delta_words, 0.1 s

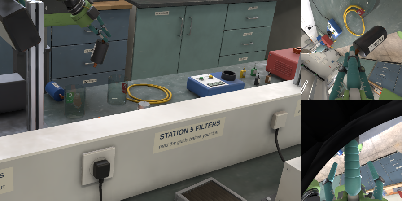R -398 415 1384, 0 100 0, -83 0 -56, 102. L -117 491 1638, 66 71 25, -66 71 -25, 13. Camera 709, 4 41 91, 100 -10 0

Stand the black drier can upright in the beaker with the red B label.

R right 0 L right 25 up 18 near 33 tipaway 4 tipright 11 close 13
